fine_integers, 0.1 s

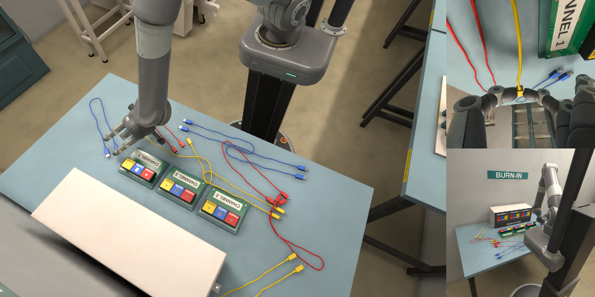R 451 -382 62, -8 -57 -82, 96 -26 9, 9, tips 0 -18 157, 30 112 168, 0 14 160, -30 103 172. Base. Camera 778 136 839, -44 -20 -87, -43 90 1
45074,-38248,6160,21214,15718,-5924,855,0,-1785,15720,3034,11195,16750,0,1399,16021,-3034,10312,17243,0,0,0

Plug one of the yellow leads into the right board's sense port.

45519,-37678,9283,20143,17175,-6511,0,0,-1135,15471,3034,10806,17043,0,299,15472,-3034,9821,17485,0,0,0
